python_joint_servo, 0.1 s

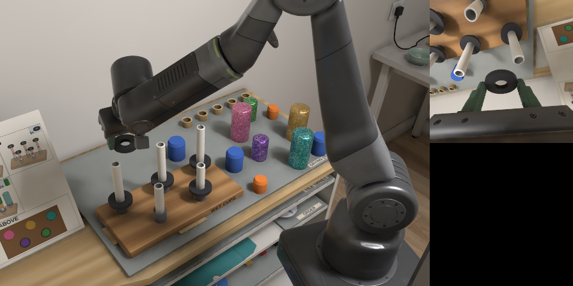R joints -64 33 95 -33 40 77, 410 415 221, 43 8 -90, -17 98 0, 55. Torso joints 532. Base. Camera -401 497 839, 74 -27 -62, -32 -95 3
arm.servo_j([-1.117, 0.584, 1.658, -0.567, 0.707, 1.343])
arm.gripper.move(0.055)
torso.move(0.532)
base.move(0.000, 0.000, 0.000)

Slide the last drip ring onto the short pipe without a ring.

arm.servo_j([-1.177, 0.524, 1.821, -0.637, 0.650, 1.487])
arm.gripper.move(0.045)
